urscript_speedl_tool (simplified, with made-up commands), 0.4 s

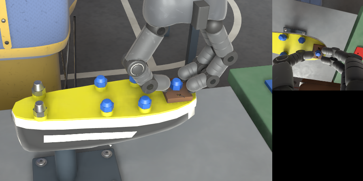R 73 393 519, 0 100 0, 94 0 34, 20, tips 0 -22 158, 15 21 160, -15 20 160. Camera 568, 2 61 79, 100 -4 0

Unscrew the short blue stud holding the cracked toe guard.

speedl(in_tool([0.004, -0.002, 0.001, 0.00, 0.00, 1.55]), a=5)
rq_move(221)
set_thumb([0.000, 0.000, 0.000])
set_index([0.000, 0.000, 0.000])
set_middle([0.000, 0.000, 0.000])
